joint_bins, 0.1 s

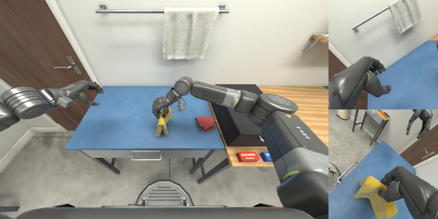R joints 77 26 -85 91 97 -57 -32, 444 21 294, 0 0 -100, 0 100 0, 7, tips 14 32 125, 21 54 125, 4 52 126, -13 47 122, -27 49 109. L joints 75 89 -77 125 56 -31 47, 459 312 424, 38 -24 -89, -89 15 -42, 46, tips 15 -16 125, 21 -77 126, 4 -78 126, -12 -78 122, -28 -80 110. Torso joints 342. Base. Head 0 48. Camera 76 2 773, 66 0 -75, 0 -100 0

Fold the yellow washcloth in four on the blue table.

128 128 128 129 128 128 129 0 128 128 128 128 128 128 128 128 128 128 128 128 128 128 128 128 128 128 128 128 128 128 123 128 128 128 128 128 128 128 128 128 128 128 128 128 128 128 128 128 128 128 128 128
